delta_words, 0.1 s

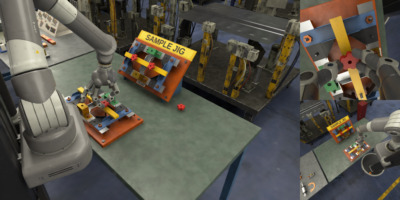R -217 693 916, -12 99 -6, -90 -14 -42, 26, tips 0 -26 175, 30 12 178, 0 23 177, -30 95 176. Base. Camera 812, 1 60 80, 100 -1 0

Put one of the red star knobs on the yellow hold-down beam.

R right 0 tipaway 0 close 14t500505499i500496499m500496499r500500500 B500500500
